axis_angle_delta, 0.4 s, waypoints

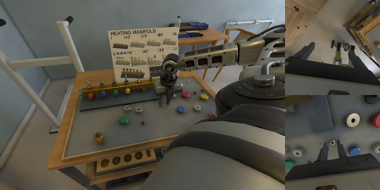R 299 -430 837, 0 1 -100, -57 -82 0, 28. L 364 275 1073, 0 0 -100, 0 -100 0, 110. Base. Head -47 43. Camera 97 -60 1272, 50 -53 -69, -73 -69 0

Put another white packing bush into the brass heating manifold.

right position: 0.0 0.1 -1.4; rotation: -0.43 -0.80 -0.42 0.1
left position: 0.0 0.0 0.0
base: 0.0 0.0 0.0
